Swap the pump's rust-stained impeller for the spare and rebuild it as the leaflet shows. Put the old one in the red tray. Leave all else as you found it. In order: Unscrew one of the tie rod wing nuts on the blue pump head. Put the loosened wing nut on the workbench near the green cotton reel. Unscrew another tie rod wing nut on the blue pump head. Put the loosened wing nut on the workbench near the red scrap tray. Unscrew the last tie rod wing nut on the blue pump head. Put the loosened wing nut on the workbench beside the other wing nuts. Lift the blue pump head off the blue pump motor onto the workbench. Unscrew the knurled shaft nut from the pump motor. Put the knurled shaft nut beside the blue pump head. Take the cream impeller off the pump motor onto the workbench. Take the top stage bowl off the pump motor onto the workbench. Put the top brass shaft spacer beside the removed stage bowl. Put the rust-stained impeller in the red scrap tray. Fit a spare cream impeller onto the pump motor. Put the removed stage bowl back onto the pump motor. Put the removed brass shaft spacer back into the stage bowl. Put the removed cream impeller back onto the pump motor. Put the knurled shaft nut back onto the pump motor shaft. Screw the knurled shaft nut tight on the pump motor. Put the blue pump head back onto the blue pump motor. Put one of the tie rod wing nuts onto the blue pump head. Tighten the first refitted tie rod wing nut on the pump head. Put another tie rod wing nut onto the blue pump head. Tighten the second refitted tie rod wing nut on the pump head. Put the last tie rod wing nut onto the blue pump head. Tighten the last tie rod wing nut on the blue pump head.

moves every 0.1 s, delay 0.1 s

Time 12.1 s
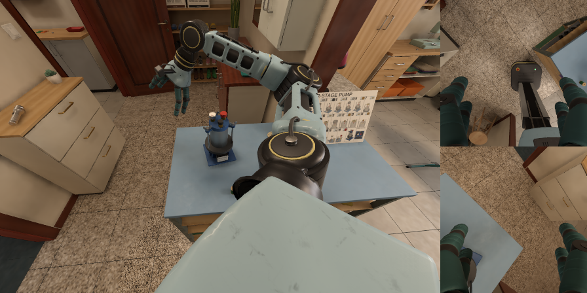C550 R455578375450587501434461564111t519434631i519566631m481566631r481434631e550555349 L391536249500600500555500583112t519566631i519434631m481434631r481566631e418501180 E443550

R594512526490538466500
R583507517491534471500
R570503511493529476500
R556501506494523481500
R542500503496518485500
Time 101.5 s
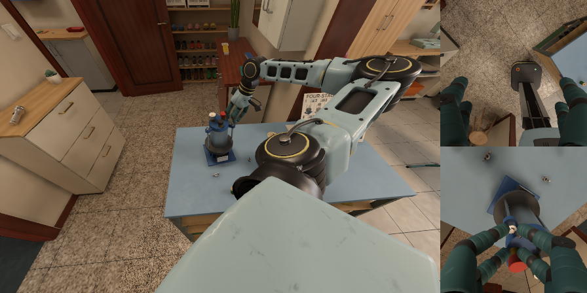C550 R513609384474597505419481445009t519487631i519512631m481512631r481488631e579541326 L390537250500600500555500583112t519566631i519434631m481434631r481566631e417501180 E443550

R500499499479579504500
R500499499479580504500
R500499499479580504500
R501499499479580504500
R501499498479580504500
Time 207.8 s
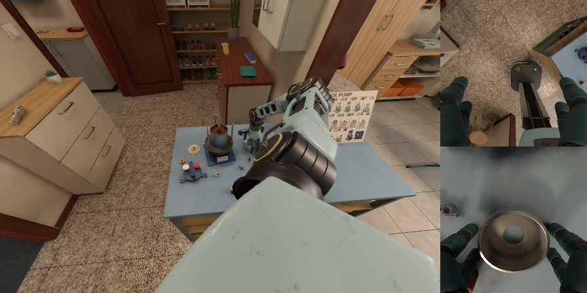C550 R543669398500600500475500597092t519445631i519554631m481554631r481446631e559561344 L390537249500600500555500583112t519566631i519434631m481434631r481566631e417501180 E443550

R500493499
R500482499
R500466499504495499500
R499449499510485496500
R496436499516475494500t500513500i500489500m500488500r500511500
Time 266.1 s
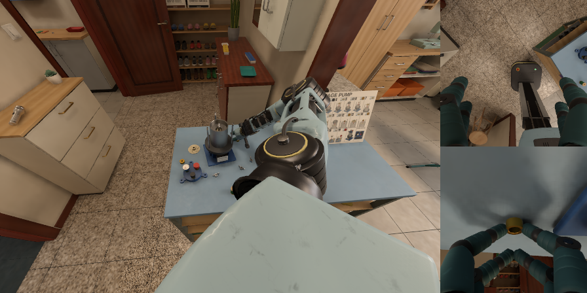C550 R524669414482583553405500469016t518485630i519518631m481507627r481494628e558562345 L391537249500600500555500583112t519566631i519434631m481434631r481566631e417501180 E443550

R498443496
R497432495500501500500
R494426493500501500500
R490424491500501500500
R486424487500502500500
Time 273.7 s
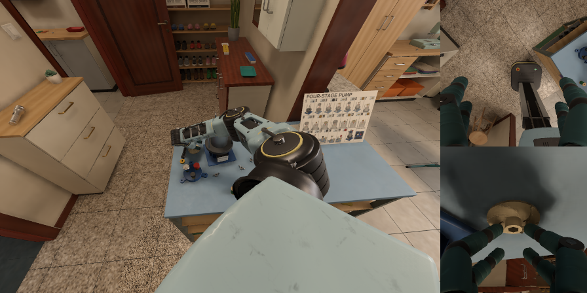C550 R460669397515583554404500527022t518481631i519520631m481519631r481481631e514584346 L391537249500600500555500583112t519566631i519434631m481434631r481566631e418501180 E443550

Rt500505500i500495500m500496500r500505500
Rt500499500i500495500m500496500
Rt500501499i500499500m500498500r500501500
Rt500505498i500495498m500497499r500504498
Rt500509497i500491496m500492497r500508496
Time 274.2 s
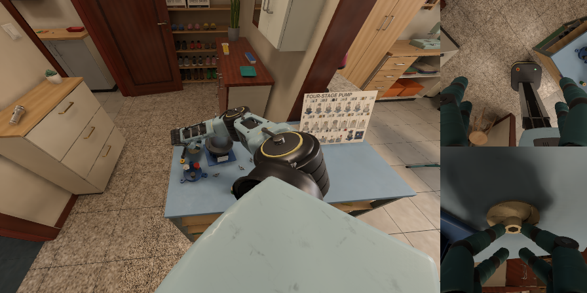C550 R460669397515583554404500527016t518483631i519516631m481514631r481486631e514584346 L391537249500600500555500583112t519566631i519434631m481434631r481566631e418501180 E443550

Rt500511497i500487495m500489496r500511496
Rt500508498i500489496m500494498r500506498
Rt500505499i500493498m500502501r500499501
Rt500503499i500494498m500504501r500496502
hold
hold
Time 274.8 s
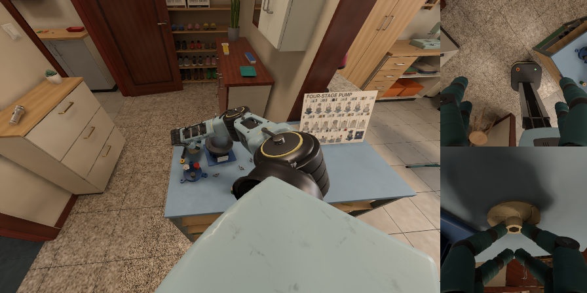C550 R460669397515583554404500527015t518485631i519517631m481510629r481491629e514584346 L391537249500600500555500583112t519566631i519434631m481434631r481566631e418501180 E443550

R501494499r500499500
R501486499
R501470499500497500500
R500456499500494500500e518476513
R502441499500491500500t500505499e527470515
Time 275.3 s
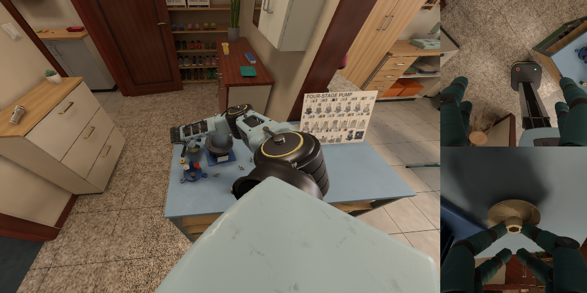C550 R460662397514583554403500525015t518485631i519516631m481511629r481490629e518581348 L391537249500600500555500583112t519566631i519434631m481434631r481566631e418501180 E443550

R505431498500489500500t500506498i500492497m500498499r500502499
R509424497500487500500i500491497m500497499r500503499
R512421497500486500500t500507497i500489496m500496498r500504498
R516421496500486499500t500508497i500488495m500496498r500505498
R520422496500485499500i500486495m500495498r500505498
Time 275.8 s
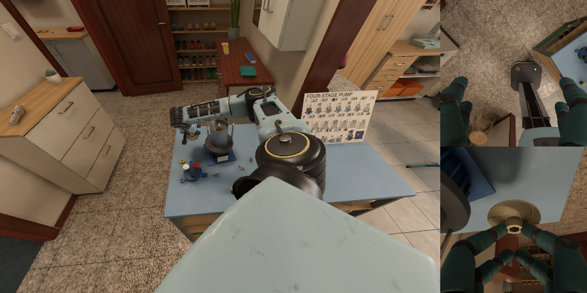C550 R463633397504583556400499508014t518486631i519516631m481508628r481493628e533567352 L391536249500600500555500583112t519566631i519434631m481434631r481566631e418501180 E443550

R527425494500485499500
R533427493500485499500m500497499r500503499
R541432491500486500500
R549440490500486500500
R556455488499486499500
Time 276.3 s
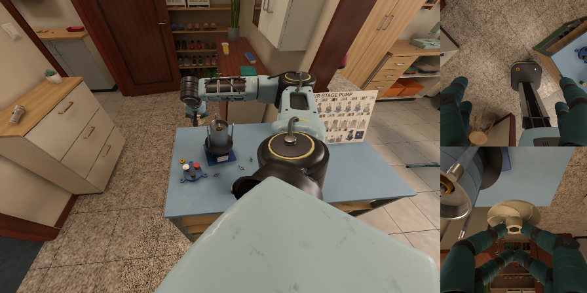C550 R473608395494583556401499490014t518486631i519516631m481507628r481494628e549558349 L391536249500600500555500583112t519566631i519434631m481434631r481566631e418501180 E443550

R558472488500487499500
R553495488499490499500
R543515490e538489470
R529527493499497500500
R516530496t500505498i500490496m500501500r500499500
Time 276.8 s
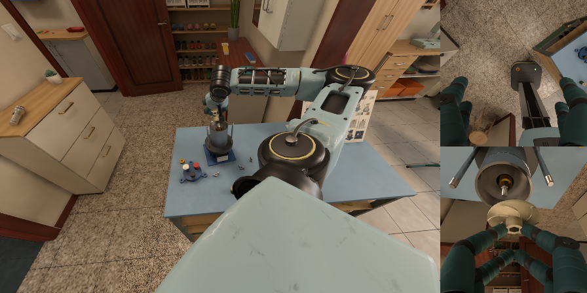C550 R493603391486583555403500476014t518486631i519516631m481507628r481494628e571550337 L391536250500600500555500583112t519566631i519434631m481434631r481566631e417501181 E443550

R507523497t500503499i500494498m500504502r500496502
Ri500493498r500496501
Ri500494498
hold
R501499498
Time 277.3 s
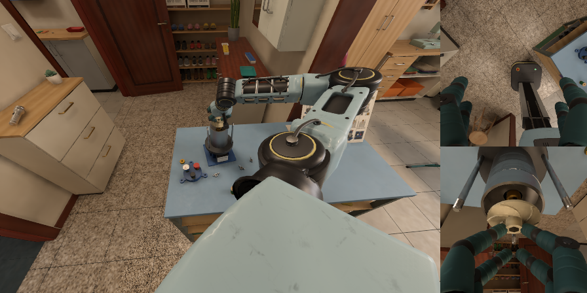C550 R495610390486583554403500475015t518485631i519517631m481511629r481490629e574550334 L391537250500600500555500583112t519566631i519434631m481434631r481566631e417501180 E443550

hold
R501500499
R501506499
R501513499
R501518499
R501520498
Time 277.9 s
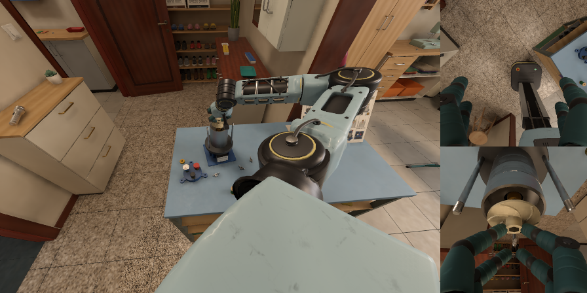C550 R496613391486583554403500475015t518485631i519517631m481511629r481490629e573550334 L391537250500600500555500583112t519566631i519434631m481434631r481566631e417501180 E443550

R500518498
R500515498
Ri500493498
R501505498
hold
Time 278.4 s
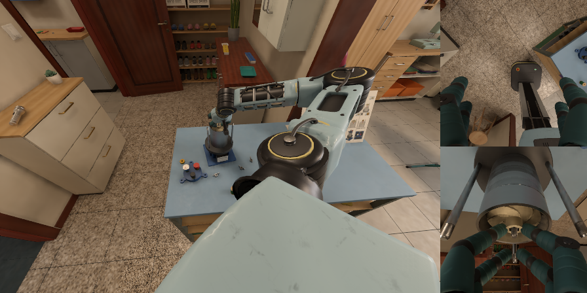C550 R496619390486583554403500475015t518485631i519517631m481511629r481490629e572550335 L391537250500600500555500583112t519566631i519434631m481434631r481566631e417501180 E443550

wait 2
Rt500503499i500495498
Rt500501500i500498500
Rt500499500i500501500m500501500r500499500
Rt500497500i500503500m500504500r500496500
Rt500495500i500505500m500506500r500494500
Rt500494500i500506500m500507501r500492501
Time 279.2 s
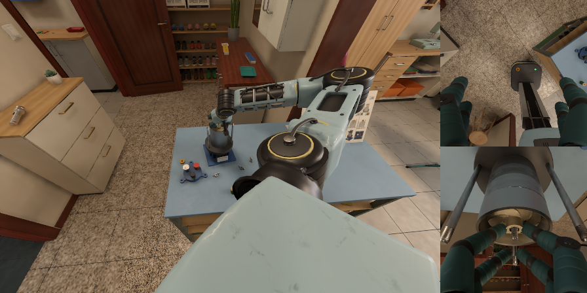C550 R496620390486583554403500475019t518483631i519519631m481513629r481488629e572550336 L391537250500600500555500583112t519566631i519434631m481434631r481566631e417501180 E443550

Rt500496500m500506501r500493502
Rm500505501r500495502
R500497499t500499500r500497501
R500488499r500498501
R500477499500499500500i500499500
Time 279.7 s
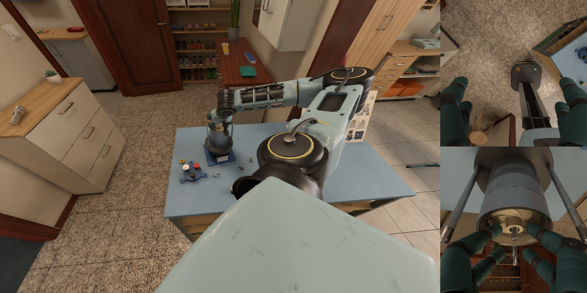C550 R496619390486583554403500475029t518478631i519524631m481520631r481480631e572550335 L391537250500600500555500583112t519566631i519434631m481434631r481566631e417501180 E443550

R497464498499497499500i500498500
R492456496498494497500t500499500i500499500m500503501r500497500
R478460492496491495500i500501500
R463471488495488493500i500501500
R446491484493484492500m500501500
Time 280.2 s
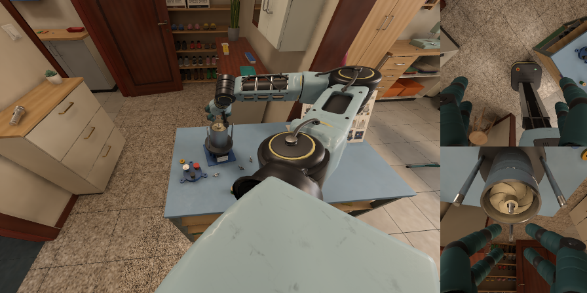C550 R492606389485585551405502469030t518477631i519523631m481523631r481477631e570550337 L390537250500600500555500583112t519566631i519434631m481434631r481566631e417501180 E443550

R435508480492481491500
R431524478491479491500
R432536477491479492500
R437546478491478492500
R442553479491478493500
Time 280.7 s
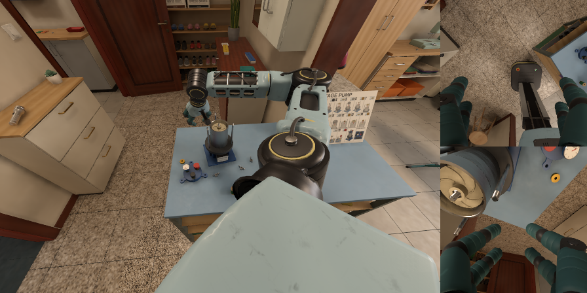C550 R468612382485592537416508446030t518477631i519523631m481523631r481476631e549558349 L391537250500600500555500583112t519566631i519434631m481434631r481566631e418501180 E443550

R448559481491478494500
R453565483491478495500e447525506
R460570486490478495500
R467572488490478496500
R476573491492480497500
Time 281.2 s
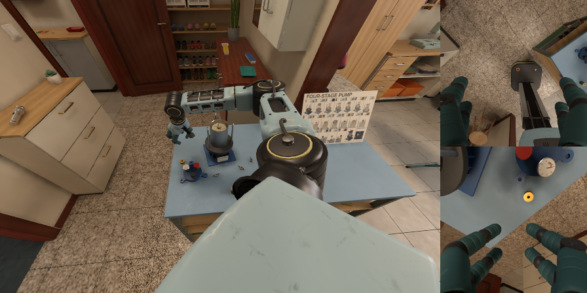C550 R449634376485597521435506425030t518477631i519524631m481523631r481476631e532566352 L391537249500600500555500583112t519566631i519434631m481434631r481566631e418501180 E443550

R483571493493484498500
R491560495496489500500
R496547497
R500529499
hold
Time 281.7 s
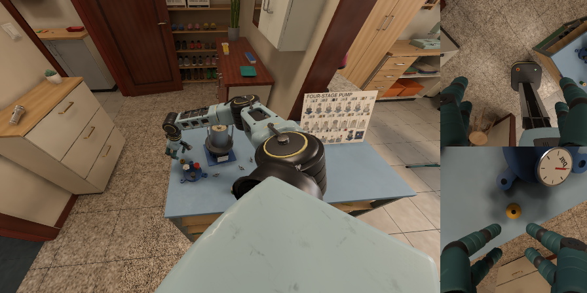C550 R442661373485599508452500412030t518477631i519524631m481523631r481476631e518578349 L391537249500600500555500583112t519566631i519434631m481434631r481566631e418501180 E443550

hold
hold
hold
hold
hold
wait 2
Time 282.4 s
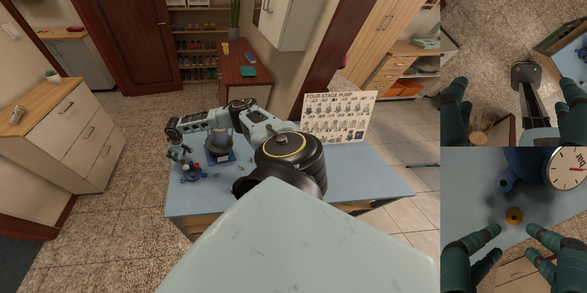C550 R442663373485598508452500412030t518477631i519524631m481523631r481476631e518578349 L391537249500600500555500583112t519566631i519434631m481434631r481566631e418501180 E443550

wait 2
R500510499
R500520499
R500524498
R500521498
R501514499
hold
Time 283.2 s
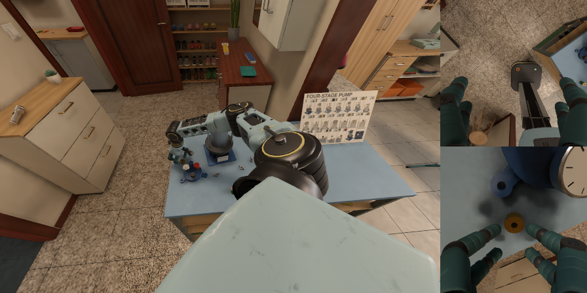C550 R442670373485599508452500412030t518477631i519524631m481523631r481476631e515582347 L391537249500600500555500583112t519566631i519434631m481434631r481566631e418501180 E443550

R501502499
Rt500505500i500495500m500495500r500505500
hold
Rt500505500i500495500m500495500r500505500
Ri500499500m500495500r500505500
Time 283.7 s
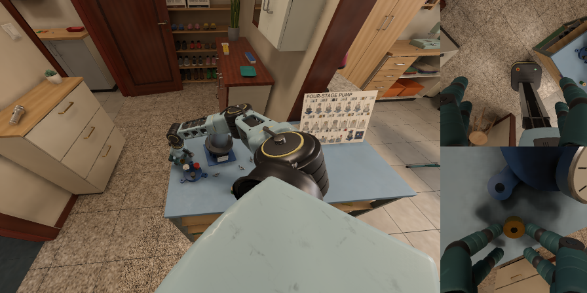C550 R442671373485598508452500412024t518480631i519521631m481520631r481479631e515582347 L391537249500600500555500583112t519566631i519434631m481434631r481566631e418501180 E443550

Rt500500499m500495500r500505500
Rt500503499i500495499m500497499r500503499
Rt500507498i500488497m500492497r500508497
Rt500511496i500483493m500487494r500513494
Rt500511496i500482493m500488494r500513494
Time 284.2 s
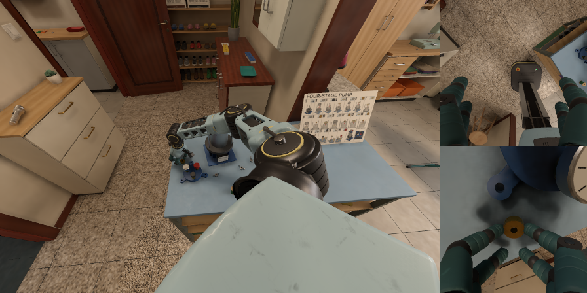C550 R442671373485598508452500412021t518482631i519519631m481514630r481486630e515582347 L391537249500600500555500583112t519566631i519434631m481434631r481566631e418501180 E443550

Rt500512496i500482493m500491496r500509496
Rm500495498r500505498
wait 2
R500493499
R500485499
R501470499500495500500e507484508
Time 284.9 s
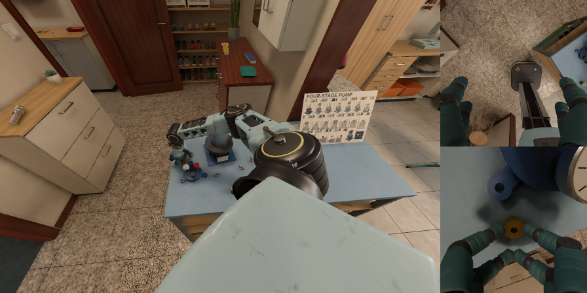C550 R442671373485598508452500412019t518483631i519519631m481506627r481494627e515582347 L391537249500600500555500583112t519566631i519434631m481434631r481566631e418501180 E443550

R502455498500489500500
R503440497500482500500
R506430498500477500500
R511424499500474500500
R516422501500472499500
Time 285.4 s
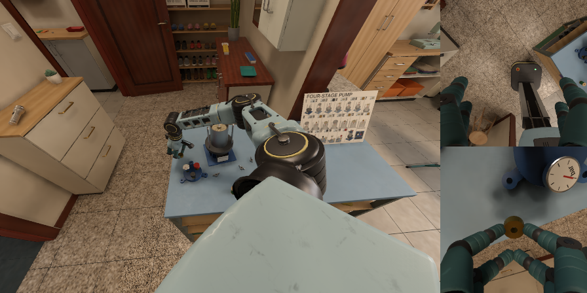C550 R442654373483598506466500406019t518483631i519519631m481506627r481494627e522574350 L391537249500600500555500583112t519566631i519434631m481434631r481566631e418501180 E443550

R523423502499471499500
R530425504499471499500
R538430507499471500500
R546435509499471500500
R555443512499471499500
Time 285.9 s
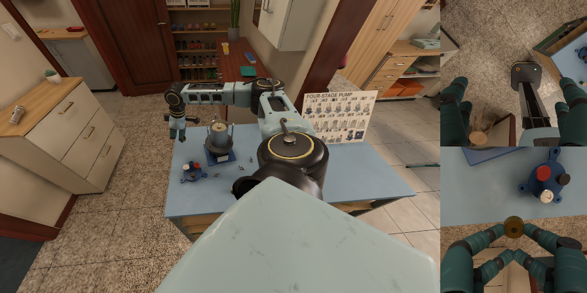C550 R451625374482598500502501400019t518483631i519519631m481506627r481494627e534563352 L391537249500600500555500583112t519566631i519434631m481434631r481566631e418501180 E443550

R562451514499470499500
R568462516499470499500
R571473517500471500500
R570488517500477500500
R564501516500484500500
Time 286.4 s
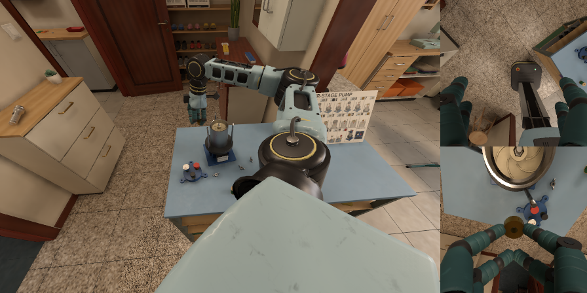C550 R477607381484598493544501410019t518483631i519519631m481506627r481494627e555555347 L391537249500600500555500583112t519566631i519434631m481434631r481566631e418501180 E443550

R548513512499491499500
R531520507
R515517503500498499500
hold
hold
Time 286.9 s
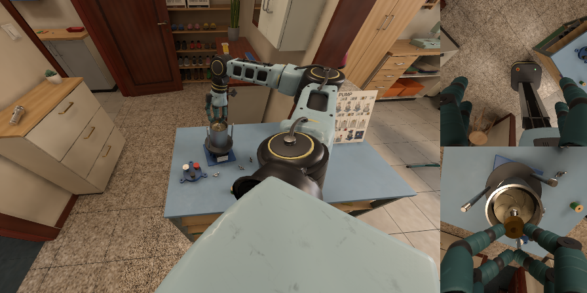C550 R492612385485598490553500415019t518483631i519519631m481506627r481494627e561553344 L390536249500600500555500583112t519566631i519434631m481434631r481566631e417501180 E443550

hold
hold
hold
hold
hold
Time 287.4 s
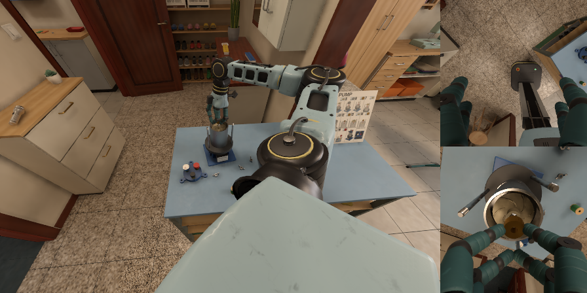C550 R493613385486598491553500415019t518483631i519519631m481506627r481494627e562553343 L391537249500600500555500583112t519566631i519434631m481434631r481566631e418501180 E443550

hold
R500499498
hold
R500499498
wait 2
R500503499
R500506499
R500510499
R500511499
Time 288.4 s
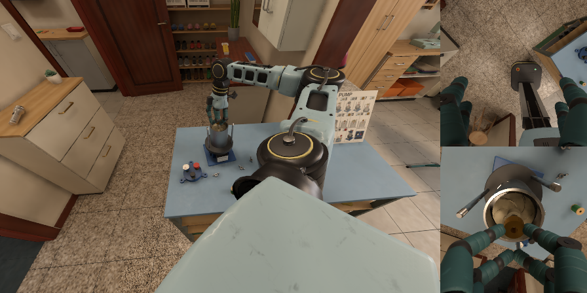C550 R492614385486598491553500415019t518483631i519519631m481506627r481494627e561553344 L391537249500600500555500583112t519566631i519434631m481434631r481566631e418501180 E443550

hold
hold
hold
hold
hold
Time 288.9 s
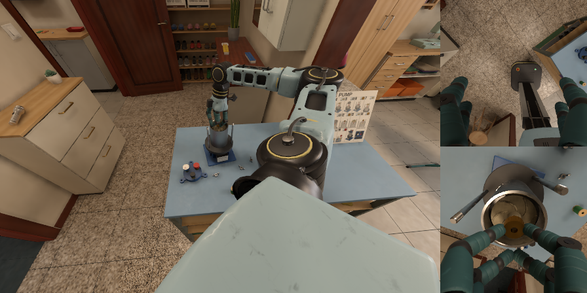C550 R492617385486598490553500415019t518483631i519519631m481506627r481494627e561554344 L391537249500600500555500583112t519566631i519434631m481434631r481566631e418501180 E443550

R499500502501524500500
R499500505501548500500
R499500508501568500500
R501500509500577501500
R503500509500580501500
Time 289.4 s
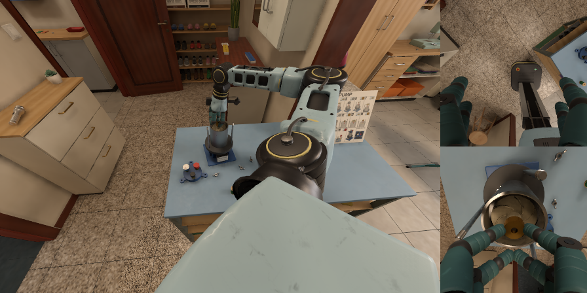C550 R492617388483599501497500400019t518483631i519519631m481506627r481494627e563553343 L391537250500600500555500583112t519566631i519434631m481434631r481566631e418501180 E443550

R505500508500581501500
R507500507500581500500e501503501
R509500506500581500500
R510500504500581500500
R511499501501581500500
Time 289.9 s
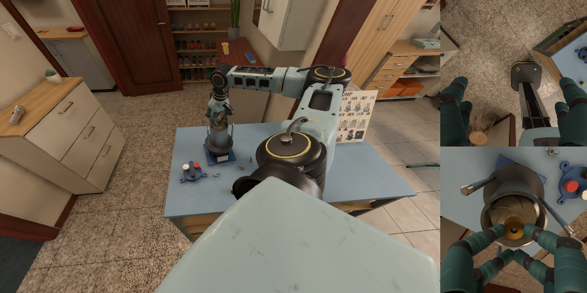C550 R495616391492599515410500456019t518483631i519519631m481506627r481494627e563552342 L391536249500600500555500583112t519566631i519434631m481434631r481566631e418501180 E443550

R511499499501581500500
R511500497501581500500
R511500494500581500500
R509499492500581500500t500510497i500481493
R508500490500581499500
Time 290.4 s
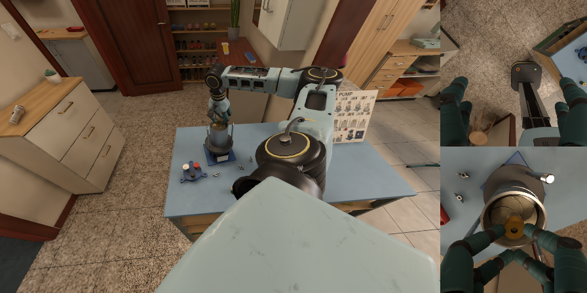C550 R499616390509599514419500559019t518483631i519519631m481506627r481494627e560554344 L391536249500600500555500583112t519566631i519434631m481434631r481566631e418501180 E443550

R506499489500581499500
R504499488500581499500
R501500487501581499500
R499500487501581499500e493501504
R497500488500581499500e495500503
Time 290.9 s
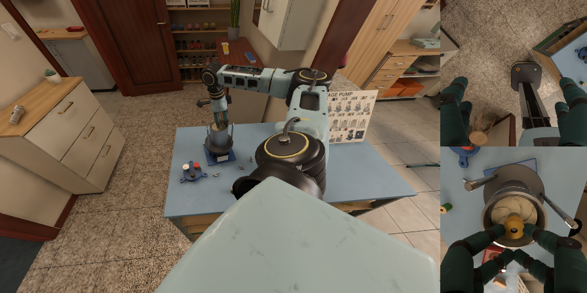C550 R501616387517599499505500600019t518483631i519519631m481506627r481494627e557556346 L391536249500600500555500583112t519566631i519434631m481434631r481566631e418501180 E443550

R495500489500581500500e497499502
R493500491500581500500e500500500
R491499493500581500500e502499499
R490499494500577500500
R493499496500557500500
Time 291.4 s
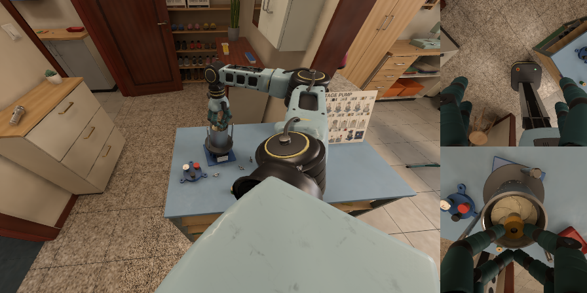C550 R498617383507599485591500542019t518483631i519519631m481506627r481494627e556556347 L391537249500600500555500583112t519566631i519434631m481434631r481566631e418501180 E443550

hold
hold
R499499498500505500500
hold
hold
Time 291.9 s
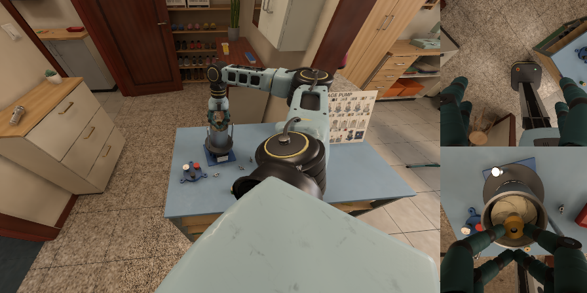C550 R496617383501599483600500504019t518483631i519519631m481506627r481494627e557555346 L391537249500600500555500583112t519566631i519434631m481434631r481566631e417501180 E443550

hold
R500500498t501508498i499486495m500496499r500504499
Rt500503499i500495498m500499499r500501499
Rt500499500i500501500m500501500r500499500
Rt500497500i500503500m500503500r500497500
Rt500495500i500504500m500505500r500495500
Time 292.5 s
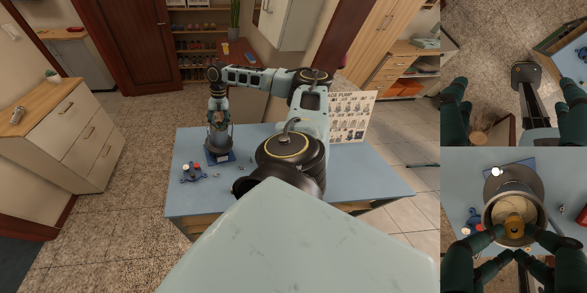C550 R496617383501599483600500504023t518481631i519521631m481508627r481492628e557555346 L391537249500600500555500583112t519566631i519434631m481434631r481566631e418501180 E443550

Rt500494500i500505500m500511502r500489502
Rt500497500i500503500m500512503r500489503
Ri500500499m500510503r500490503
R501499499500496500500i500499500m500506502
R504499500500475500500m500504501r500496501
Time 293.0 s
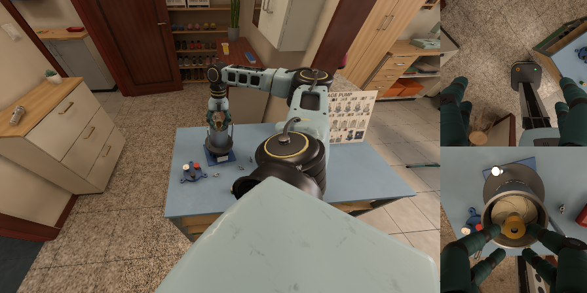C550 R496618382501599483600500504031t518476631i519524631m481520630r481480630e557556346 L391537249500600500555500583112t519566631i519434631m481434631r481566631e418501180 E443550

R507499501500452500500i500499500
R509499503500433500500
R510499504500424500500
R508499506500421500500
R507499507500419500500
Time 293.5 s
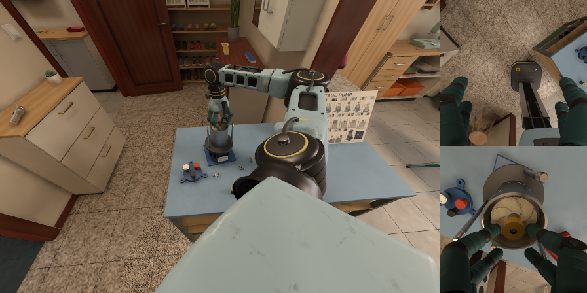C550 R499617384511599488574500568030t518477631i519523631m481523631r481477631e556556347 L391537249500600500555500583112t519566631i519434631m481434631r481566631e418501180 E443550

R504499508500419500500
R502499509500419500500
R500499509500419500500
R497499509500419500500
R496499508501419499500
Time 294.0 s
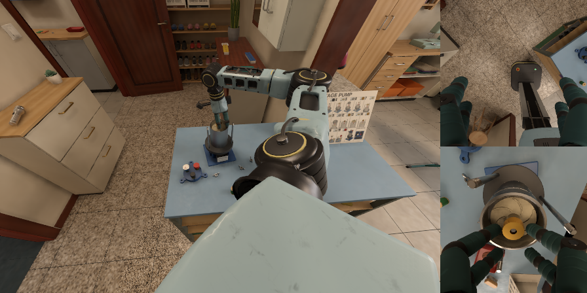C550 R500618389515599506463500593030t518477631i519523631m481523631r481477631e557555346 L391537249500600500555500583112t519566631i519434631m481434631r481566631e418501180 E443550

R494499507501419500500
R492499505500418500500
R491499503500419500500
R489499500500419500500
R489498498501419500500
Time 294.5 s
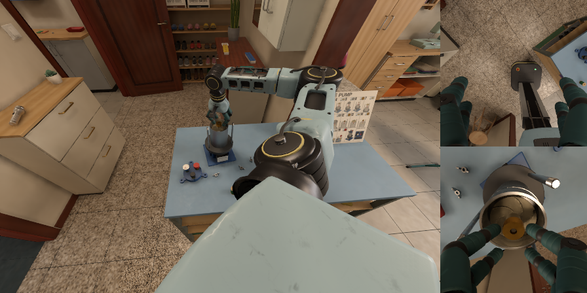C550 R497618391504599516402500521030t518477631i519523631m481523631r481477631e561553344 L391537249500600500555500583112t519566631i519434631m481434631r481566631e418501180 E443550

R490499496501418500500
R491499494501418500500e506498497
R492499492500419501500e505502499
R494498490500419501500
R496498489500419501500
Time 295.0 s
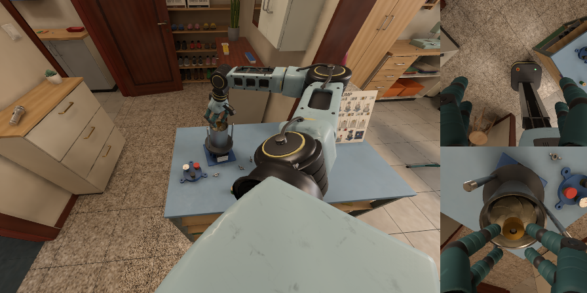C550 R493617389486599509446500416030t518477631i519523631m481523631r481477631e564552342 L391537249500600500555500583112t519566631i519434631m481434631r481566631e418501180 E443550

R498499488500419500500
R500499488500418500500
R502499489500422501500t500505500i500494500m500495500r500505500
R502499491500443501500i500490500
R501499494500467501500t500505500i500495500m500495500r500505500
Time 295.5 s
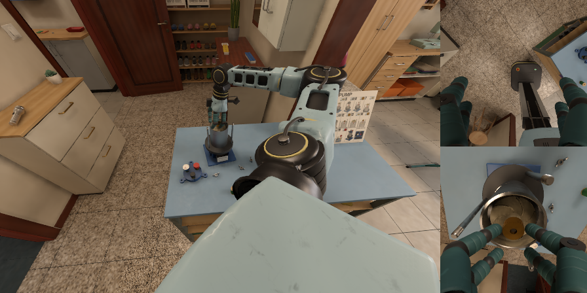C550 R492617385484599493538500408025t518479631i519521631m481521631r481479631e562553343 L391537249500600500555500583112t519566631i519434631m481434631r481566631e418501180 E443550

Rt501500500i500501500m500495500r500505500
Rm500495500r500505500
Rt500505499i500492498m500496499r500504499
Rt500511497i500483495m500490496r500510496
Rt499515495i500476491m500483492r500517492
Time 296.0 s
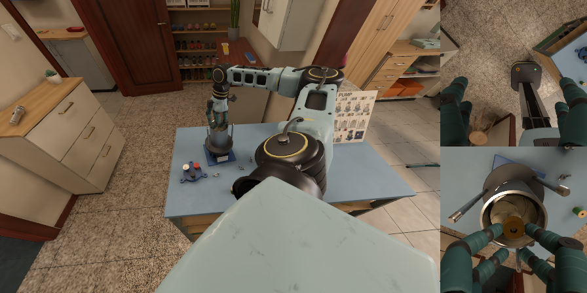C550 R492617385485598490555500417022t519481631i519520631m481512630r481488630e561553344 L391537249500600500555500583112t519566631i519434631m481434631r481566631e418501180 E443550

R501499499500504500500t500515494i500476490m500485492r500515492
R500499502501524500500t500516494i500475490m500489495r500511495
R499499505501547500500
R499499508501567500500t500514495i500478491m500493497r500507497
R501499509500576500500t500515494i500476489m500491495r500509495
